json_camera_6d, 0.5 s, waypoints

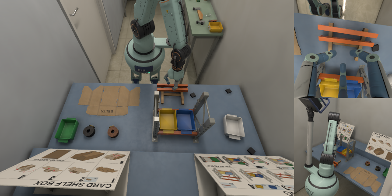R 167 -88 885, 0 52 85, 91 36 -23, 40, tips 0 -28 146, 24 14 146, -25 14 147. Base. Camera 842, -2 -52 -86
{"arm": {"position": [0.167, -0.088, 0.885], "rotation": [0.423, -0.773, 0.474, 0.906, 0.358, -0.226], "gripper": 0.040, "thumb": [0.000, -0.028, 0.146], "index": [0.024, 0.014, 0.146], "middle": [-0.025, 0.014, 0.147]}, "base": [0.000, 0.000, 0.000]}

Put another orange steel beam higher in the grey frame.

{"arm": {"position": [0.181, -0.080, 0.946], "rotation": [0.536, -0.728, 0.428, 0.844, 0.447, -0.296], "gripper": 0.041, "thumb": [0.000, -0.028, 0.146], "index": [0.024, 0.014, 0.146], "middle": [-0.024, 0.015, 0.147]}, "base": [0.000, 0.000, 0.000]}
